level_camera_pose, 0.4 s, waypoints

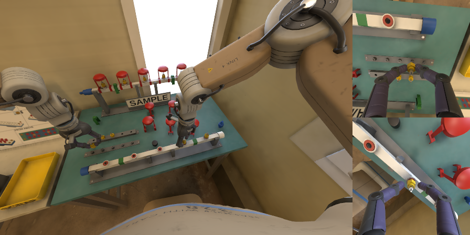R 38 476 275, 0 100 0, 53 0 85, 28, tips 0 -23 146, 0 22 146. L -370 471 250, -1 100 1, -92 0 -39, 13, tips 0 15 145, 0 -14 145. Base. Camera 586, 0 75 66, 100 0 0
R509619319500600500553500585028t500500500i500500500 L407618313499600501408500461013t500500500i500500500 B500500500

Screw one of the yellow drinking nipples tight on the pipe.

L421610300500600500462500408000t500488495i500516493
